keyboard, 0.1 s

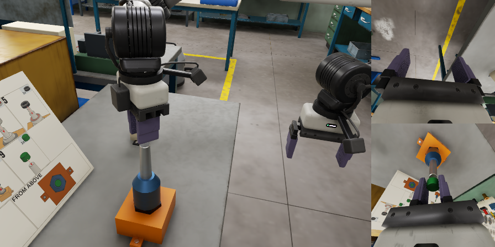R -63 276 411, 0 100 0, 53 0 -85, 25. L 293 350 458, 0 100 0, -97 0 23, 94. Camera 1319, 2 53 85, 100 -4 0

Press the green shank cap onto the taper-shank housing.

R> x25
